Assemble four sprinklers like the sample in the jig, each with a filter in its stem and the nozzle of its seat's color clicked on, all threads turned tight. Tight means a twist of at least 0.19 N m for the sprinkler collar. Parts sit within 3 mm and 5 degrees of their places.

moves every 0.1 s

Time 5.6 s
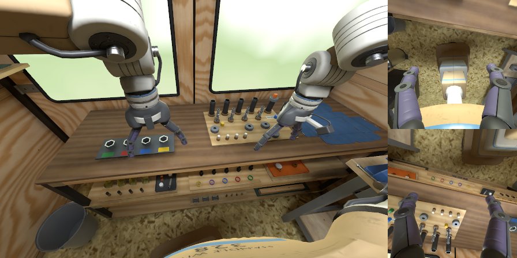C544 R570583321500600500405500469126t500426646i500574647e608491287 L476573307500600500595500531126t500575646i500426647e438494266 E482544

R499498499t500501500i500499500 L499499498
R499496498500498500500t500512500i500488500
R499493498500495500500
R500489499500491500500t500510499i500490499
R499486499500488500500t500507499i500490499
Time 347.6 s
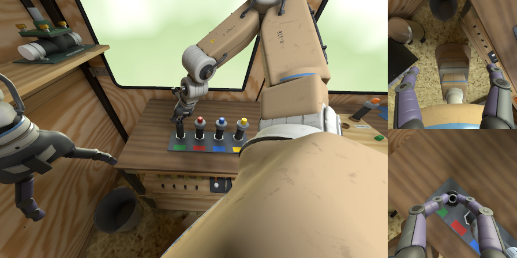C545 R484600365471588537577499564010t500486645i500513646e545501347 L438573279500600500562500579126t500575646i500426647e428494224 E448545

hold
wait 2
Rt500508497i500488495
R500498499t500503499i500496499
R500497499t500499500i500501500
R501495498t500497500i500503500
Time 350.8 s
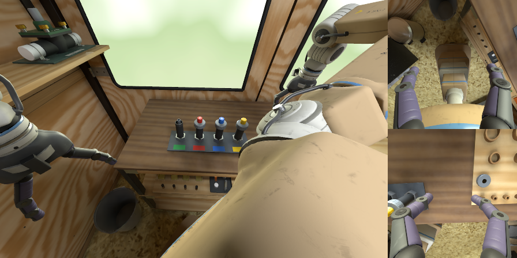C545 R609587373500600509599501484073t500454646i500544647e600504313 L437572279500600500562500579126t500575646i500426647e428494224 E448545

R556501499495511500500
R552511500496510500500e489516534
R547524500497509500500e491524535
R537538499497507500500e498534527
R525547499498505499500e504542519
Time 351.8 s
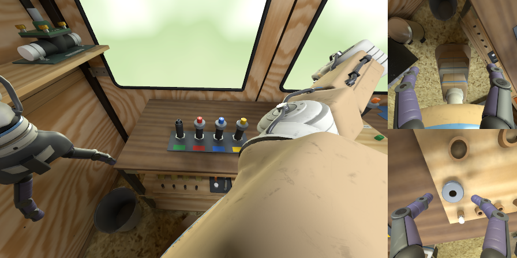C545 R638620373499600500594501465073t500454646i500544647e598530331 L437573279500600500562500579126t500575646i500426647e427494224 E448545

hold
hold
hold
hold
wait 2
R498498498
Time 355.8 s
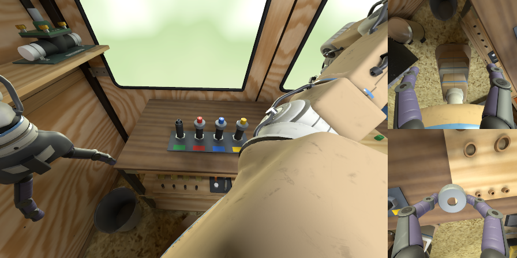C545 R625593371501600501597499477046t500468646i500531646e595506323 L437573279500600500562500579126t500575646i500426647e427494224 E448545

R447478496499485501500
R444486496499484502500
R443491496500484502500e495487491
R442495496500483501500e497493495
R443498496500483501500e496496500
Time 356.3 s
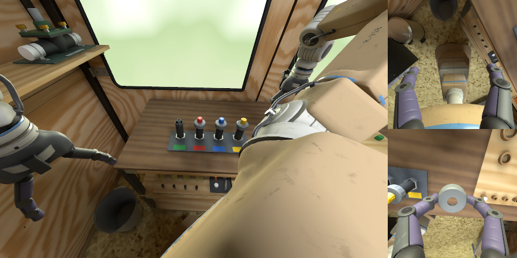C545 R597587370502600501600498506046t500468646i500531646e592495317 L437573279500600500562500579126t500575646i500426647e428494224 E448545

R443499497499484501500e493496505
R441499497499483501500
R443499496500484501500
R442499496500483502500
R443499496500483502500
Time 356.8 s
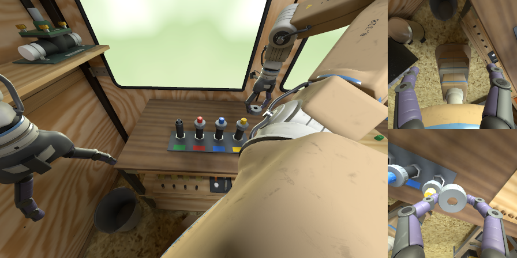C545 R567588369501600500593499536046t500468646i500531646e586493320 L437573279500600500562500579126t500575646i500426647e428494224 E448545

R442499497499483501500
R443499497499484501500
R442499496500484501500
R443499496500484501500
R442499497500483501500
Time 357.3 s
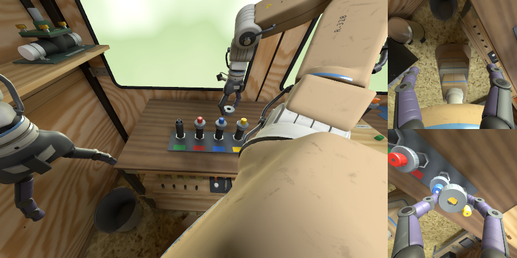C545 R537588368502600500579499562046t500468646i500531646e574492331 L438573279500600500562500579126t500575646i500426647e428494224 E448545

R443499498500483501500
R444499497500484501500e461501518
R444498497500484501500e462507519
R444498497500484501500e462512519
R442498497500483501500e459514517
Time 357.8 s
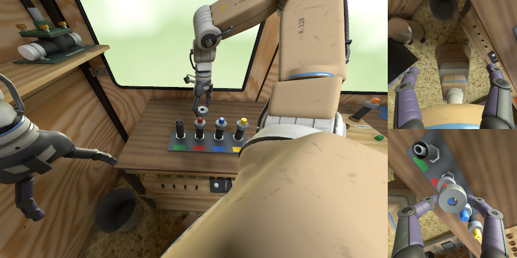C545 R507588367502600500557499582046t500468646i500531646e553493341 L438573279500600500562500579126t500575646i500426647e428494224 E448545

R443499497500483501500e457514514
R445501497500484502500e456515511
R449505497500486502500e457516508
R467512497500491501500e470517507
R484516498501495501500e483516507
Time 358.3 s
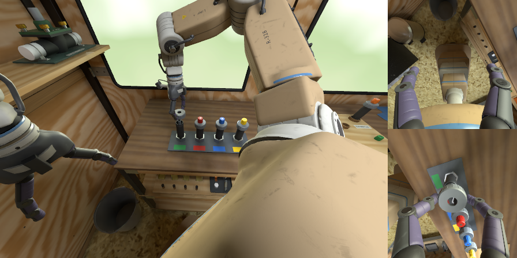C545 R484592366501600500536500593046t500468646i500531646e532500346 L438573279500600500562500579126t500575646i500426647e429494224 E448545

R496512499501498501500
hold
hold
hold
hold
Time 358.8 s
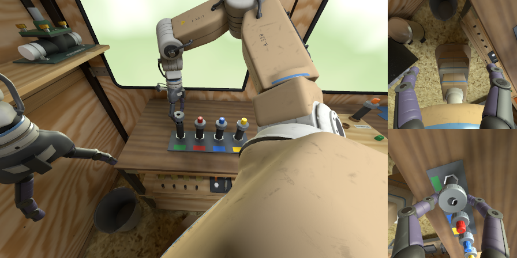C545 R483594366501600500536500593046t500468646i500531646e531503347 L438572279500600500562500579126t500575646i500426647e429494224 E448545

hold
R502498499
hold
hold
hold
R500505496
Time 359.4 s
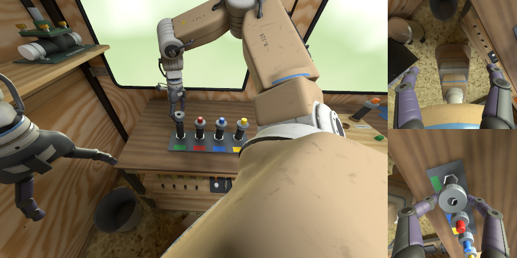C545 R484594366500600500536500593046t500468646i500531646e532503347 L438572279500600500562500579126t500575646i500426647e429494224 E448545

R500511494
R501513495
R501512498
R501512499
R500510498500502501500
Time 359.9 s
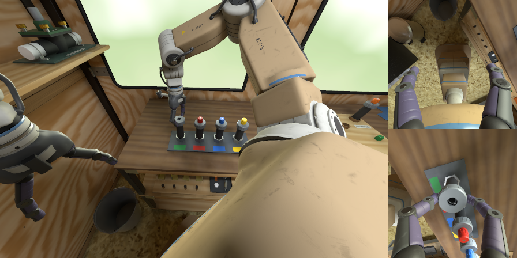C545 R484601365501600500536500593046t500468646i500531646e531506348 L438572279500600500562500579126t500575646i500426647e429494224 E448545

R500505498500512501500
R500501499500524500500
R501500499500540500500
R501500499500552500500e501512506
R501500499500557500500
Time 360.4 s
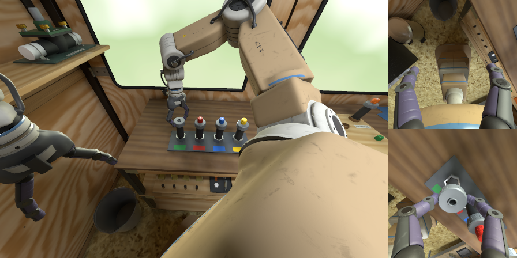C545 R484603365500600500578500563046t500469645i500531646e532509350 L438573279500600500562500579126t500575646i500426647e429494224 E448545

R501500499500558500500
R501500499501559500500
R501500499500560500500
R501500499500558500500
R501500498500558500500
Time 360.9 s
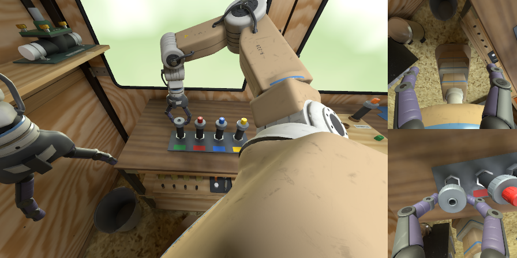C545 R484603365499600500594500465046t500469645i500531646e533512352 L438573279500600500562500579126t500575646i500426647e429494224 E448545

R501500498500559499500
R501500498500559499500e496500499
R501500498500558500500
R501500498501559500500e498498499
R501500498500560500500
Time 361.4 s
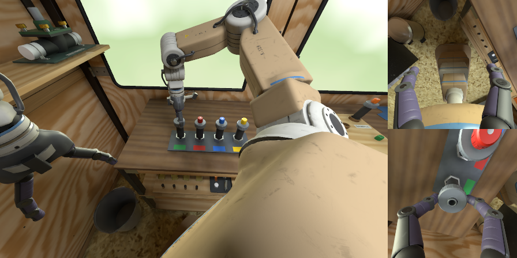C545 R484603365500600500517500401046t500469645i500531646e533512352 L438572279500600500562500579126t500575646i500426647e429494224 E448545

R501500498500559500500
R501500498500560500500e497502500
R500500498500558500500
R500500498500559500500e496499499
R500500498500559500500
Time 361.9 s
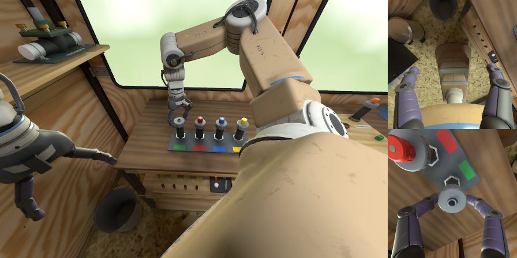C545 R484603365500600500424500435046t500469645i500531646e533512352 L438572279500600500562500579126t500575646i500426647e429494224 E448545

R500500498500560500500
R500500498500559500500e496502500
R500500499500559500500
R500500499500559500500e496499499
R500500499500559500500
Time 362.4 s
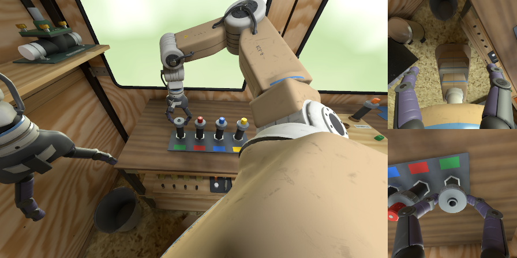C545 R484603365500600500406500533046t500469645i500531646e533513352 L438572279500600500562500579126t500575646i500426647e429494224 E448545

R500500499500558500500
R500500499500547500500
R500500499500535500500
R501500499500520500500
hold
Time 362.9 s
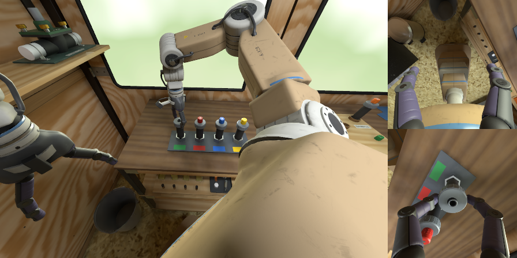C545 R483603365500600500451500587046t500469645i500531646e533514353 L438573279500600500562500579126t500575646i500426647e429494224 E448545

hold
hold
R500500498500502500500t500509498i500487497
Rt500499500i500499500
Rt500498500i500502500
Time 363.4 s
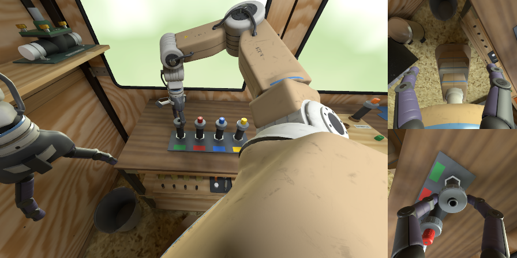C545 R483603365500600500454500589049t500467645i500532646e533514353 L438572279500600500562500579126t500575646i500426647e429494224 E448545

R501500499500496499500t500496500i500504500
R501499499500483500500t500495500i500505500
R500498498500469500500t500495500i500505500
R500498498500456500500t500497500i500503500
R500498498500447500500e496496498
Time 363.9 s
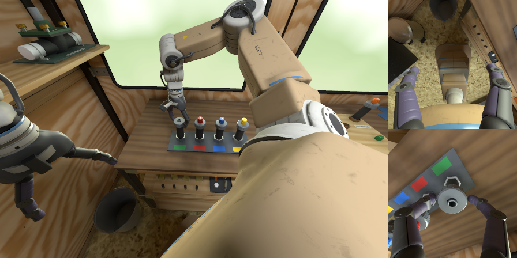C545 R484604365500600499417501556060t500461645i500538646e532513352 L438572279500600500562500579126t500575646i500426647e429494224 E448545

R501497499500442500500
R501498499500442500500
R500498498500442500500
R500498498500442500500
R500498498500442500500
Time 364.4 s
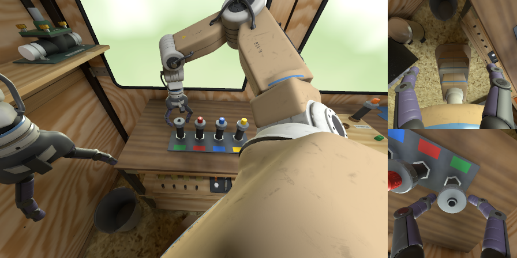C545 R484604365500600500410500457060t500461645i500538646e531509350 L438573279500600500562500579126t500575646i500426647e429494224 E448545

R500498499500441501500
R501498499500442500500e496496497
R501498499500442500500e497500499
R500498498500441500500
R500498498500441500500e498501500
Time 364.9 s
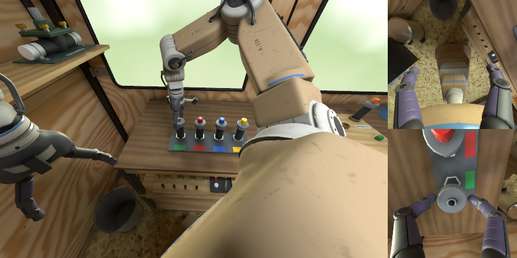C545 R484603365500600500492500400060t500461645i500538646e530506348 L438572279500600500562500579126t500575646i500426647e429494224 E448545

R500498499500442500500
R501499499500442500500e499504502
R501498499500442500500
R501498499500442500500e499503501
R500498499500442500500e498502501
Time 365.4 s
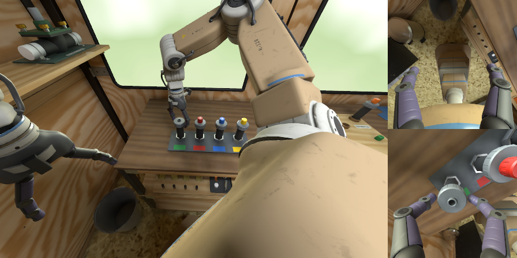C545 R484603365500600500581500442060t500461645i500538646e530506348 L438572279500600500562500579126t500575646i500426647e429494224 E448545

R500498498500442500500e498503501
R500498498500441500500e498501500
R501499498500443500500e498502500
R501498499500450500500e499502501
R500498499500460500500
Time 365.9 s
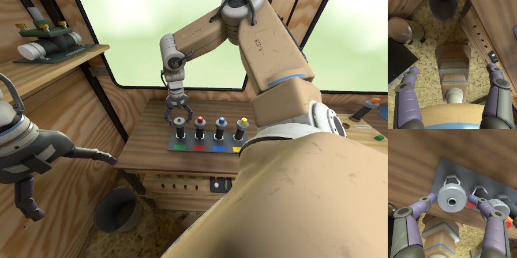C545 R484603365500600500594500535060t500461645i500538646e531506349 L438572279500600500562500579126t500575646i500426647e429494224 E448545

R500498499500477500500
hold
hold
hold
R500498498500502500500t500505500i500495500
R500498498500503500500
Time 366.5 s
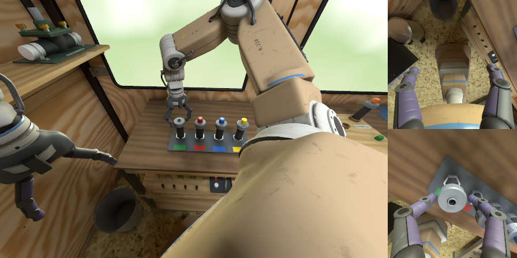C545 R484603365500600500588500547058t500462646i500537646e530506348 L438572279500600500562500579126t500575646i500426647e429494224 E448545

R501499498500505500500
R501499499500508500500t500504500i500495500
R500498499500518500500t500504500i500495500
R500498499501530500500t500499500i500499500
R501499498501543500500t500505499i500491498
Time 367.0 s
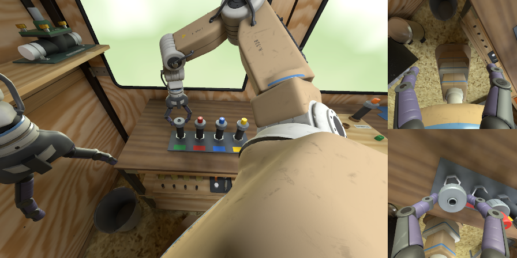C545 R484603365500600500598500522050t500466646i500533647e531507349 L438572279500600500562500579126t500575646i500426647e429494224 E448545

R501499498500553500500t500512498i500482496
R500498498500558500500t500518496i500475493e501512506
R500498498500558500500
R500498498501557500500t500518496i500475493
R500498499501557500500
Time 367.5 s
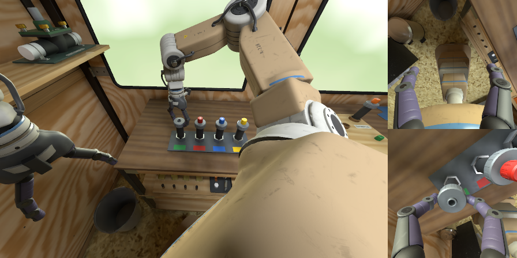C545 R484603365500600500572500430047t500468646i500531646e533511351 L438573279500600500562500579126t500575646i500426647e429494224 E448545

R500498499500558500500
R500498499500559500500
R500499498500559500500
R500499498500559500500
R501498498500559500500e497499499
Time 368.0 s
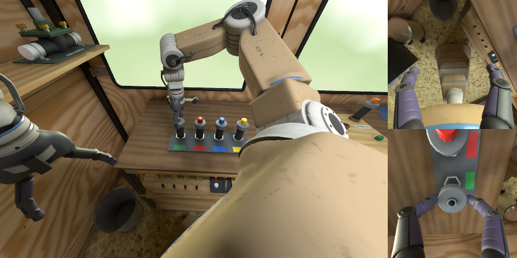C545 R484603365500600500475500403047t500468646i500531646e533514353 L438572279500600500562500579126t500575646i500426647e429494224 E448545

R501498499500558500500
R500498499500558500500e496499499
R500499499500559500500
R500498498501558500500e496499499
R501498498501558500500
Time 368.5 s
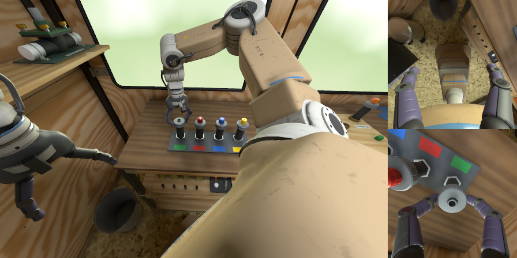C545 R484603365500600500404500473047t500468646i500531646e533513352 L438573279500600500562500579126t500575646i500426647e429494224 E448545

R501498499500557500500
R501499499500559500500e497499499
R500498499500558500500
R500498498500557500500
R501499498500549500500
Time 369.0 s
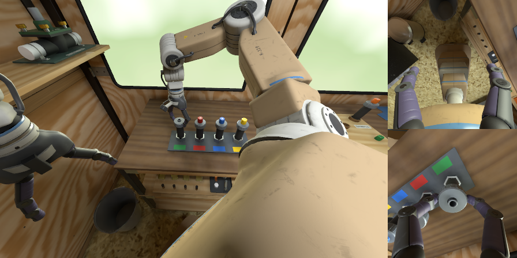C545 R484603365500600500427500569047t500468646i500531646e533513352 L438572279500600500562500579126t500575646i500426647e429494224 E448545

R501498498500539500500e498500500
R501498498500523500500
hold
hold
R500498499
hold
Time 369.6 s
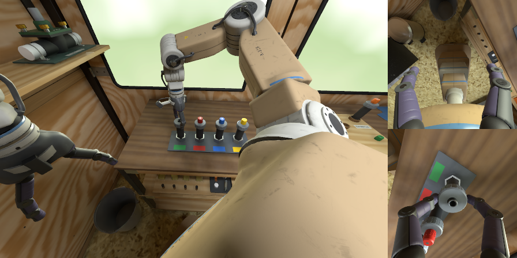C545 R484604365500600500457500590047t500468646i500531646e533513352 L438573279500600500562500579126t500575646i500426647e429494224 E448545

hold
R500498498501502500500t500513497i500480495
Rt500504499i500493499
Rt500499500i500501500
R501498499500496500500t500497500i500503500
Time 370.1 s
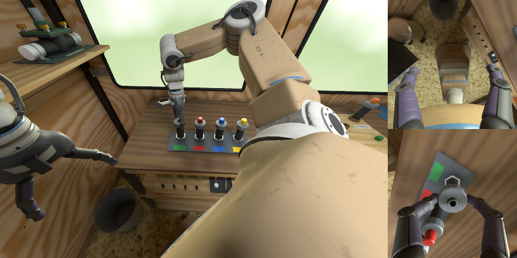C545 R484604365500600500458500591049t500467646i500533647e533513352 L438573279500600500562500579126t500575646i500426647e429494224 E448545

R501498499500482500500t500495500i500505500
R500499499500466500500t500495500i500505500
R500499498500453500500
R501498498500447500500t500499500i500502500
R501498498500443500500
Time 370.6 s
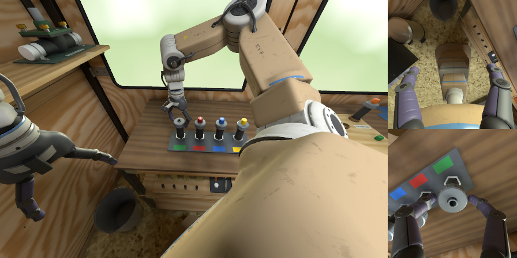C545 R484604365500600500413500549060t500461646i500538646e532511351 L438573279500600500562500579126t500575646i500426647e429494224 E448545

R500498499500443500500
R500498499500441500500
R500498498500441500500
R500498498500442500500
R500498498500443500500e496500499
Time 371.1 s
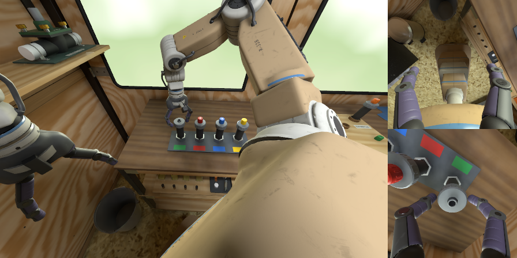C545 R484604365500600500414500449060t500461646i500538646e530506349 L438573279500600500562500579126t500575646i500426647e429494224 E448545

R500498499500443500500
R501499499500442500500e498504501
R500498499500443500500
R501498499500443500500e497503501
R500498498500442500500
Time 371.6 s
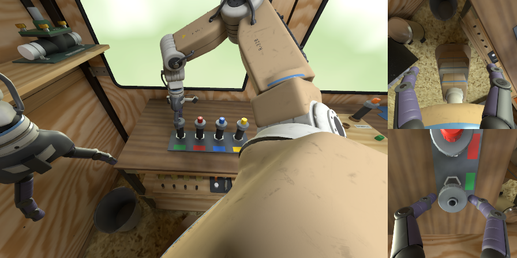C545 R484603365500600500501500400060t500461646i500538646e530506348 L438572279500600500562500579126t500575646i500426647e429494224 E448545

R501499498500442500500e498502501
R500498498500442500500e498502501
R500498499500442500500e499503501
R500499499500442500500e498501500
R501499498500442500500e499501500
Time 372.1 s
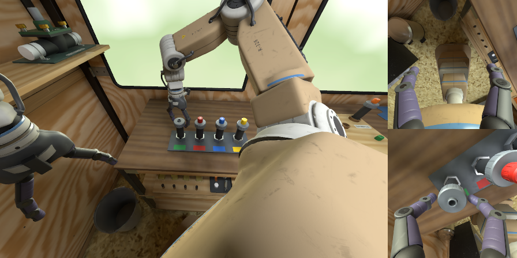C545 R484603365500600499586499449060t500461646i500538646e530506349 L438572279500600500562500579126t500575646i500426647e429494224 E448545

R501498498500441500500e498500500
R501498499500442500500e499502501
R500498499500448501500
R500499499500456500500e498500499
R500498498500475500500
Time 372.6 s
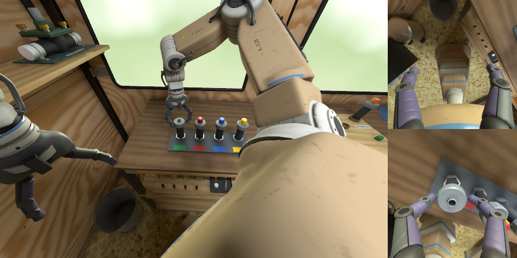C545 R484604365500600500591500541060t500461646i500538646e530506348 L438573279500600500562500579126t500575646i500426647e429494224 E448545

R500498498500491500500
hold
hold
R500498499500502500500t500505500i500495500
R500498499500503500500
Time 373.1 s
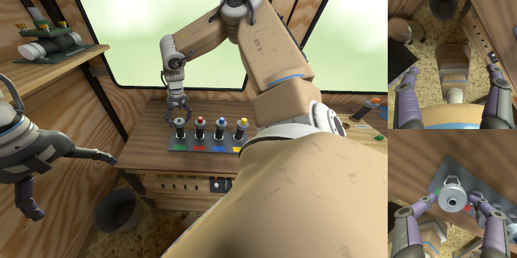C545 R484603365500600500588500547058t500462646i500537646e530506348 L438572279500600500562500579126t500575646i500426647e429494224 E448545

R501498498500504500500t500505500i500495500
R501498498500507500500t500505500i500495500
R500498499501518500500t500502500i500495500
R500499499501531500500t500503499i500495499
R501499498500544500500t500510498i500485497
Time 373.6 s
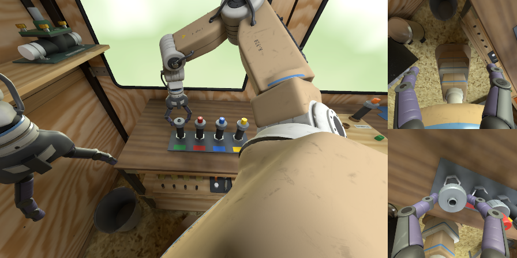C545 R484603365500600500597500522050t500466646i500533647e531507349 L438572279500600500562500579126t500575646i500426647e429494224 E448545

R501499498500552500500t500517496i500477494
R500499499500558500500t500518495i500476493
R500498499501558500500t500519495i500475493e501512506
R500498498501558500500
R501498498500557500500
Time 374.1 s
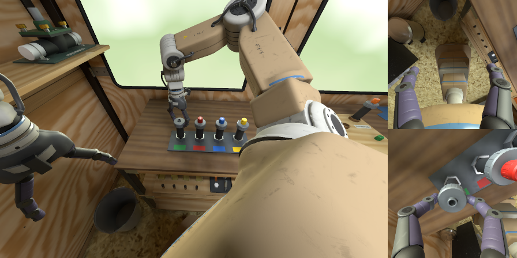C545 R484604365500600500572500430047t500468646i500532646e532511351 L438573279500600500562500579126t500575646i500426647e429494224 E448545

R500498499500557500500
R500498499500559500500
R500498498500558500500
R501498498501558500500
R501498498501559500500e496499499
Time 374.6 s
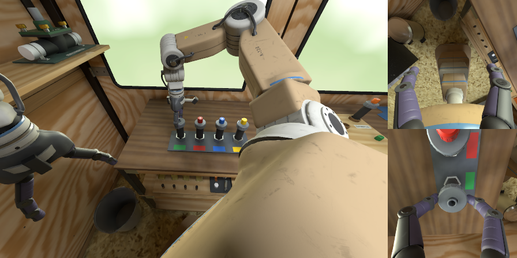C545 R484604365500600500476500403047t500468646i500532646e533514353 L438573279500600500562500579126t500575646i500426647e429494224 E448545

R500499499500558500500
R500498499500559500500e496499499
R501498499500558500500
R501498498500557500500e497499499
R501498498500558500500
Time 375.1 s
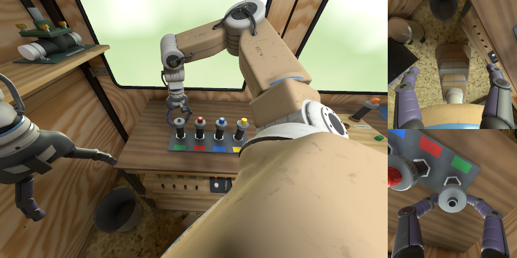C545 R484604365500600500404500472047t500468646i500532646e533513352 L438573279500600500562500579126t500575646i500426647e429494224 E448545

R500498498501558499500
R500498499501558499500e496499499
R500498499500559500500
R501498498500557500500
R501498498500549500500
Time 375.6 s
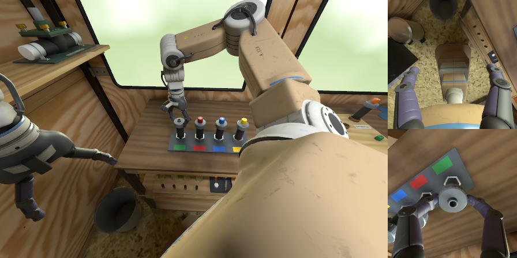C545 R484604365500600500426500568047t500468646i500532646e533514353 L438573279500600500562500579126t500575646i500426647e429494224 E448545

R501498498500539500500
R500498498500523500500
hold
hold
hold
R501498499500501500500t500509498i500487497
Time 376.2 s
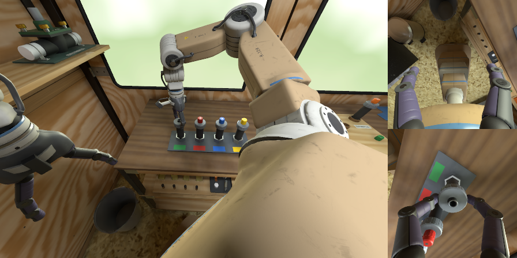C545 R484604365500600500456500590047t500468646i500532646e533515353 L438573279500600500562500579126t500575646i500426647e429494224 E448545

R501498499500502500500t500499500i500499500
R501498499500501500500t500498500i500502500
R500498498500496500500t500496500i500504500
R500498498500479500500t500495500i500505500
R500498498500462500500i500505500
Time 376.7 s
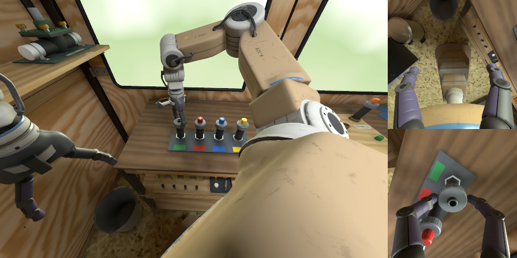C545 R484604365500600500447500585055t500464646i500536647e533515353 L438573279500600500562500579126t500575646i500426647e429494224 E448545

R500498499500449500500i500503500
R501499499500445500500i500501500
R501499498500443500500
R500498498500443500500
R500498499500442500500
